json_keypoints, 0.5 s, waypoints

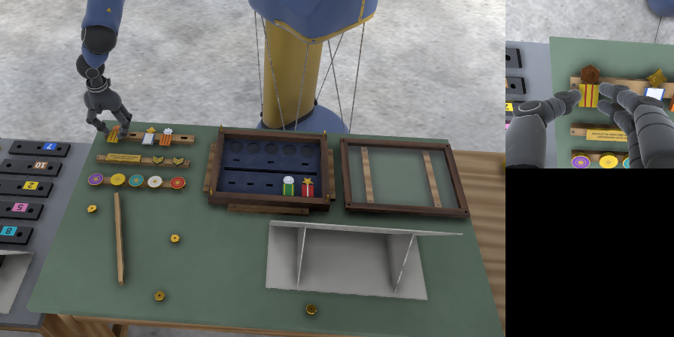R 105 -999 46, 0 1 -100, 64 77 0, 26, tips 0 -25 176, 15 23 178, -15 23 178. Base. Camera 1185 -1227 1094, -51 38 -78, 59 81 1
{"arm": {"points": [105.1, -1000.1, 165.7, 90.0, -1016.8, 45.6, 119.3, -981.9, 45.7], "thumb": [0.0, -24.7, 176.3], "index": [15.2, 23.3, 178.0], "middle": [-15.2, 23.4, 177.8]}, "base": [0.0, 0.0, 0.000]}

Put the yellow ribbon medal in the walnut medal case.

{"arm": {"points": [105.2, -999.9, 164.1, 92.8, -1013.7, 44.1, 117.0, -984.9, 44.2], "thumb": [0.0, -20.7, 176.3], "index": [15.2, 18.3, 178.0], "middle": [-15.2, 19.4, 177.8]}}
